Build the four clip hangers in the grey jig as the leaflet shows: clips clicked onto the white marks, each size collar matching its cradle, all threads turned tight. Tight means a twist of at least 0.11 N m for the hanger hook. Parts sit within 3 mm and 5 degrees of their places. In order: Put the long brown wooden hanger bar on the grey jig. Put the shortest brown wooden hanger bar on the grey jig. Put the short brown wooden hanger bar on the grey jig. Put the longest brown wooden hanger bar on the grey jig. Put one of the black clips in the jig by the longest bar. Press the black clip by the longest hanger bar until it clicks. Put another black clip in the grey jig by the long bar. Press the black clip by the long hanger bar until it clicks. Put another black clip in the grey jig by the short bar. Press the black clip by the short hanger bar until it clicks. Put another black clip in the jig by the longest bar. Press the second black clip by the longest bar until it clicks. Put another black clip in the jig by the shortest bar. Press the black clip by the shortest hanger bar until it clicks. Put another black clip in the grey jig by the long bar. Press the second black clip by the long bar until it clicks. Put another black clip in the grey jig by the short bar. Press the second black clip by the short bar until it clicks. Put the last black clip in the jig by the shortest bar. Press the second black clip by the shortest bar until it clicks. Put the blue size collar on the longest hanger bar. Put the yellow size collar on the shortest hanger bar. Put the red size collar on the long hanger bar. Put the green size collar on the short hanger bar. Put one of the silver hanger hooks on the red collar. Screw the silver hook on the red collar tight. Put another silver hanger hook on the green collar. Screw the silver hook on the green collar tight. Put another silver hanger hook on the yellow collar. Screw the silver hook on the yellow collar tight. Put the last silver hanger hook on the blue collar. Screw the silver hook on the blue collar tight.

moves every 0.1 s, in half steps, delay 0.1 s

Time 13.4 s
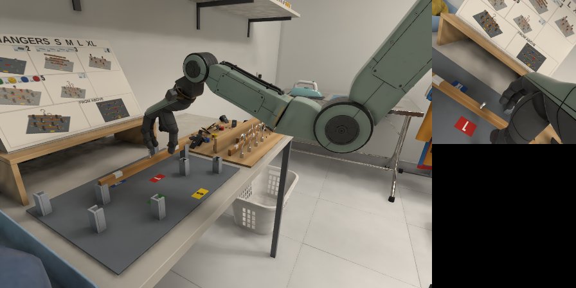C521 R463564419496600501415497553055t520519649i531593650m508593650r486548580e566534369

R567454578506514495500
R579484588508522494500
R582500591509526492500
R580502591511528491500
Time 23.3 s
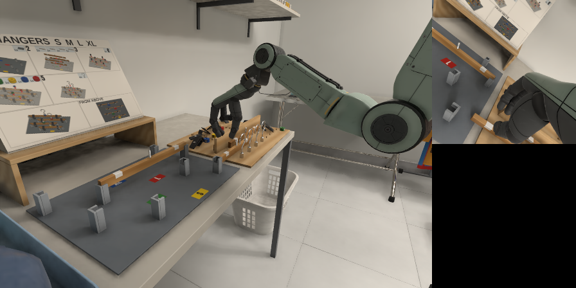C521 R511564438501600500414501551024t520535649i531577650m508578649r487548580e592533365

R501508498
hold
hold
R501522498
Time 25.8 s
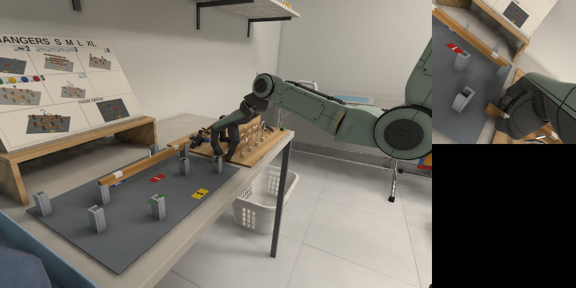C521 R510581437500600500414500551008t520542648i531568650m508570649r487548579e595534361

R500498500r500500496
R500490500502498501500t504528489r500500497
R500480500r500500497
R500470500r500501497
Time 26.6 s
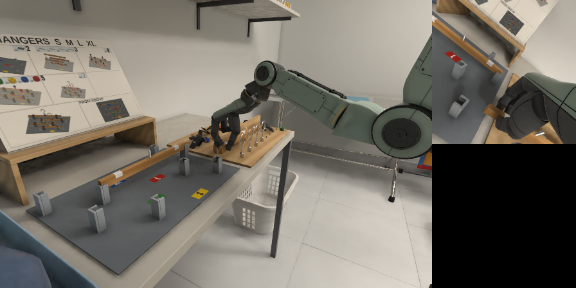C521 R510572437499600501414499551006t519543648i532567650m508569649r487550571e595534362

hold
hold
Rr500501499
R499496497
R494470487
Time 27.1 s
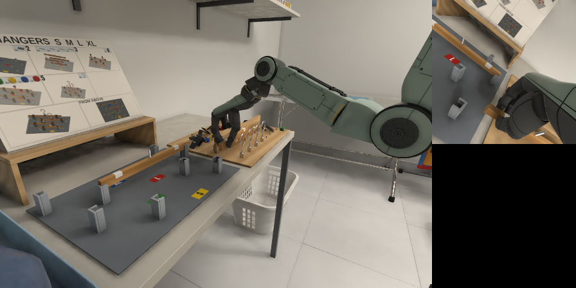C521 R510570437499600500414499551006t519543648i532567650m508569649r486551568e594534363

R487440475
R476424450
R464424428500502500500
R454444408502504501500
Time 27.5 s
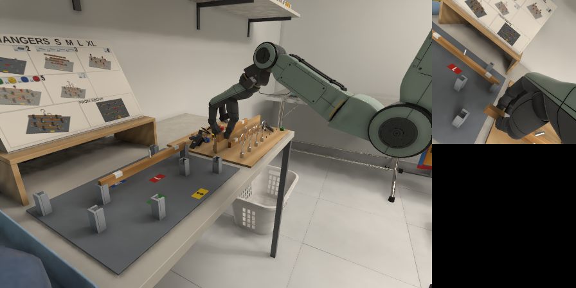C521 R508559431499600501414499551006t519543648i532567650m508569649r486551568e593534363

R447470395502504501500
R445488388502504501500
R445496388500504500500
R445500390500504500500
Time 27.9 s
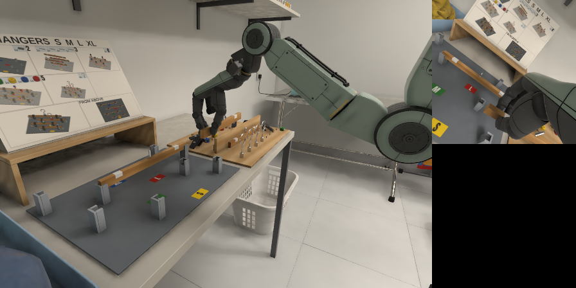C521 R496551409499600503416497554006t519543648i532567650m508569649r486551568e591534357

R445500390502504501500
R447502391501504503500t506528488i496485494m499487493
R448508393
R456534408
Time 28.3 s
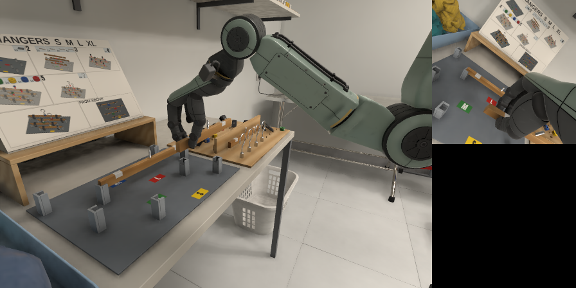C521 R484551385498600504418496557006t519543648i532567650m508569649r486551568e587534352

R466558430500500500500
R481566462
R494556487
R501534498
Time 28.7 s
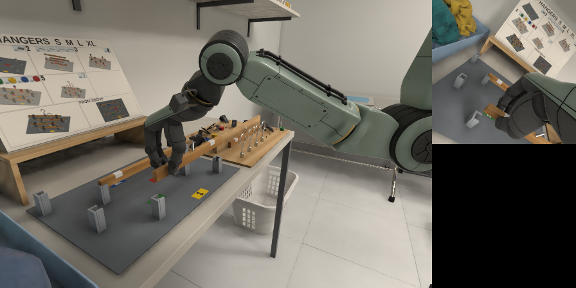C521 R476561369499600505418496557006t520543648i532568650m508569649r486551568e586534349

hold
hold
hold
R499502502
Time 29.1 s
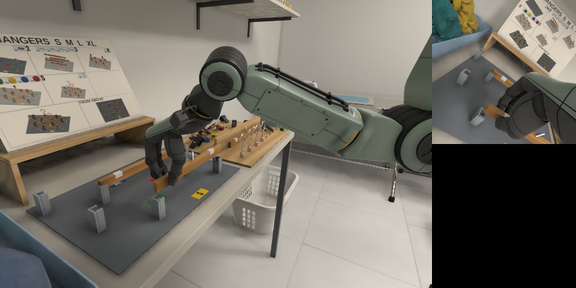C521 R476566369498600504418496557006t520543648i532568650m508569649r486551568e587534349

R499502502499500502500
R499502502
R502502501
R502504501
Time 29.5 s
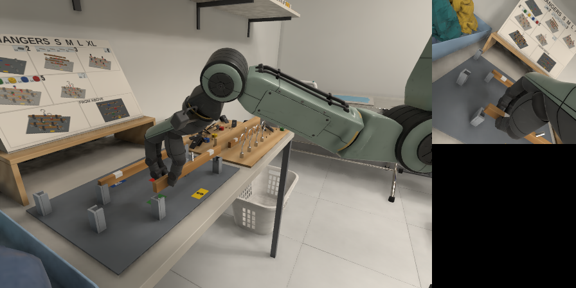C521 R476566369497600504418495557006t520543648i532568650m508569649r486551568e588534349

R500504500500498500500
R500504500
hold
R500502500
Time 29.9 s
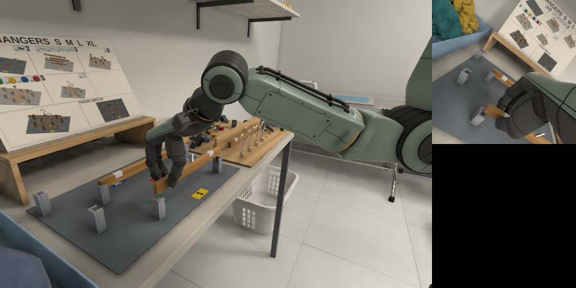C521 R476567369497600504418495557006t520543648i532568650m508569649r486551568e588534349

R500502500
R499504502498498499500
hold
R500500500499500502500
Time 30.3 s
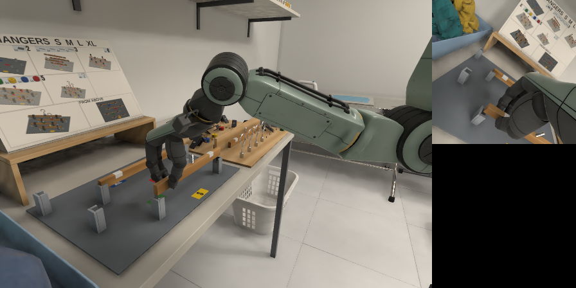C521 R476568369497600503417496556006t520543648i532568650m508569649r486551568e588534349

hold
hold
hold
R500502500
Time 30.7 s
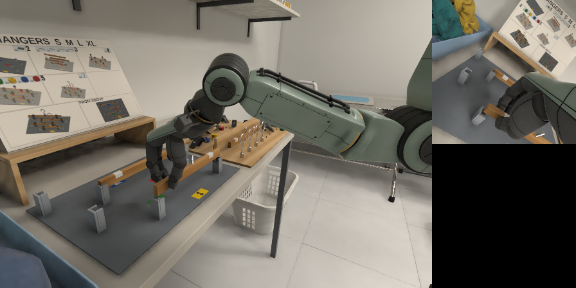C521 R476568369496600503417495556006t520543648i532568650m508569649r486551568e589534349

R500502500501498498500
hold
R500500500
R501504498
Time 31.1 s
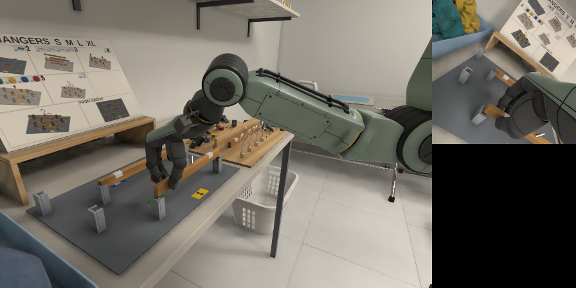C521 R476568369497600503417496555006t520543648i532568650m508569649r486551568e589534349

R501508498
R500512500
R500514500
R500516500
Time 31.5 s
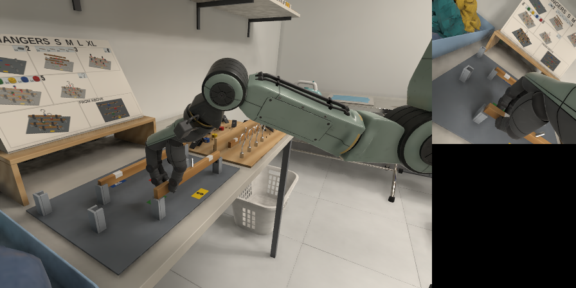C521 R476570369497600503417496555006t520543648i532568650m508569649r486551568e589534349

R500518500
hold
R502502501
hold
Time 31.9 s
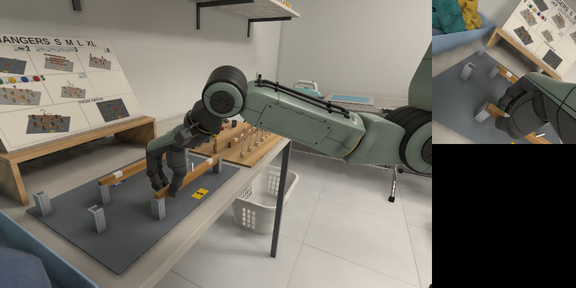C521 R476573369497600503417496555006t520543648i532568650m508569649r486551568e590535349

hold
Rt504521493i497488496m499490495
Rt501507498i499496499m500496499
R500500500t500499500i500501500m500501500
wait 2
Rt500500499i500501500m500501500
Rt500498500i500503500m500503500
Rt500493500i500509499m500507500r500499503
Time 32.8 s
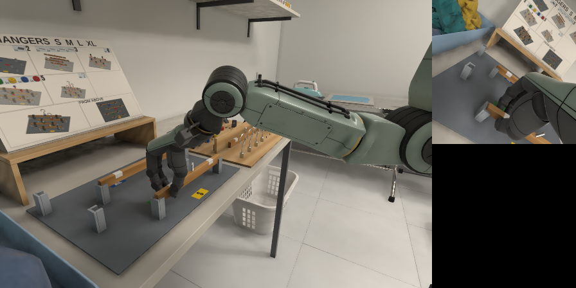C521 R476573369497600503417496555011t520541648i532570650m509571649r486551568e590535349

Rt500490500i499511499m500510500r500498507
Rt500489500i499511500m500511500r500497508
Rt500489500i499510500m500511500r500499507
Rt500489500i500510500m500511500r500499505
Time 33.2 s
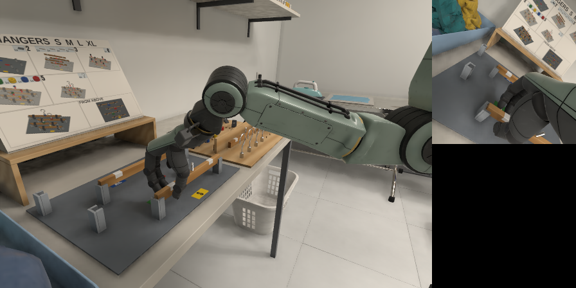C521 R476573369497600503417496555031t520531648i531581650m509582649r487549574e590535349

Rt500491500i500509500m500509500r500500503
Rm500504500r500500502
hold
hold
